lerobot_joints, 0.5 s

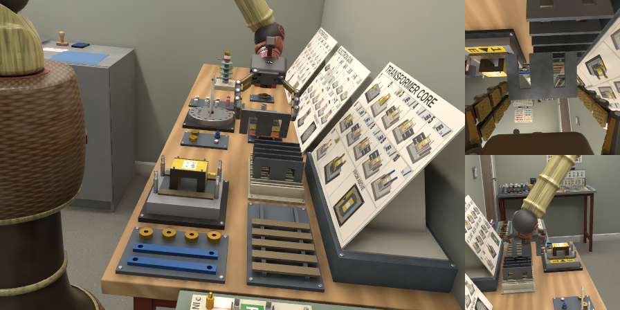R joints 7 47 14 82 -57 74 -36, 595 -294 172, -35 -77 -54, 91 -42 0, 119. Torso joints 303. Base. Camera 113 -1156 498, 39 83 -41, 92 -39 9
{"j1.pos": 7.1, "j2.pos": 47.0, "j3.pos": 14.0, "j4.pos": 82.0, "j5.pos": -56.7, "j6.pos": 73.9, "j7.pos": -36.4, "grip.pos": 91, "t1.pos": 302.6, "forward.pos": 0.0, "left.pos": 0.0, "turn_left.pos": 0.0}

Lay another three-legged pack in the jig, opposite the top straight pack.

{"j1.pos": 22.9, "j2.pos": 30.8, "j3.pos": 16.4, "j4.pos": 97.4, "j5.pos": -50.8, "j6.pos": 50.1, "j7.pos": -48.9, "grip.pos": 83, "t1.pos": 302.6, "forward.pos": 0.1, "left.pos": 0.1, "turn_left.pos": 0.0}
